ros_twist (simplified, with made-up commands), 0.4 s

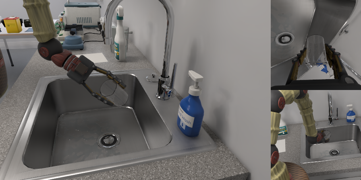R 661 -291 169, 76 -35 -55, 65 41 64, 67. Camera 576 -904 524, 23 85 -48, 97 -25 2

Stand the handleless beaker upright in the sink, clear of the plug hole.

twist: {linear: {x: 0.020, y: 0.017, z: -0.044}, angular: {x: -0.65, y: 0.56, z: 0.65}}
gripper: {position: 0.064}
